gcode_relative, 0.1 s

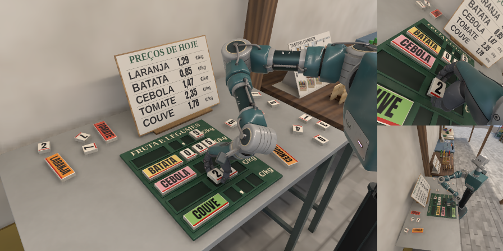R 417 -36 925, 1 1 -100, 70 -72 0, 41, tips 15 18 124, 24 74 126, 6 75 125, -10 43 56, -22 42 51. Base. Camera 450 584 1536, 8 -81 -58, -99 -12 3

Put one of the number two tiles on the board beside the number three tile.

G91 G1 X0.0 Y0.0 Z-2.0 A0.0 B0.0 C0.0 S26.3
